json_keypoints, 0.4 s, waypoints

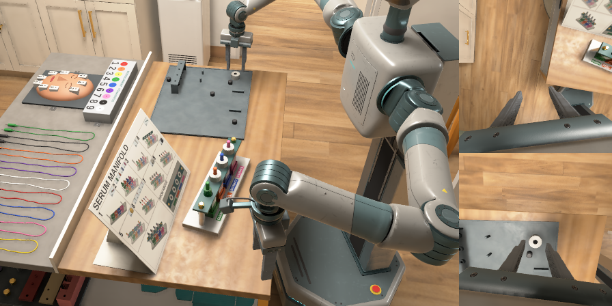R 386 -584 65, 0 0 -100, -91 41 0, 54. L 554 518 278, 0 0 -100, 0 -100 0, 71. Base. Camera 754 1086 1181, -15 -71 -69, -98 19 2
{"right": {"points": [385.8, -583.9, 185.2, 419.3, -599.4, 65.1, 351.9, -569.1, 65.2]}, "left": {"points": [553.8, 518.3, 397.6, 553.7, 473.0, 277.7, 553.7, 563.6, 277.6]}, "base": [0.0, 0.0, 0.000]}

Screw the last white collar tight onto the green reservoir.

{"right": {"points": [385.2, -586.1, 145.4, 419.6, -600.9, 25.6, 351.8, -571.6, 25.2]}, "left": {"points": [553.7, 518.4, 397.7, 553.5, 473.0, 277.8, 553.5, 563.6, 277.7]}, "base": [0.1, 0.0, 0.000]}
